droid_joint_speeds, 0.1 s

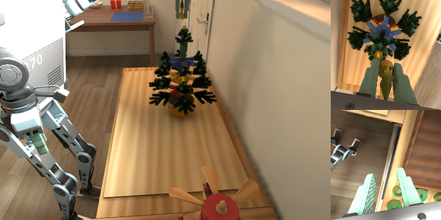R joints 116 78 -91 132 -83 94 12, 335 -339 297, 0 1 -100, 68 -74 0, 34. L joints 132 26 -98 57 -72 106 -41, 578 244 478, -1 1 -100, -95 -30 0, 21. Torso joints 479. Base. Camera 727 -642 700, -19 77 -61, 97 23 0

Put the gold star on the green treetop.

[0.00, 0.00, 0.00, 0.00, 0.00, 0.00, 0.00, 0.69, -0.07, -0.04, 0.01, -0.16, -0.01, -0.08, -0.01, 1.00, 0.000, 0.000, 0.000, 0.00]
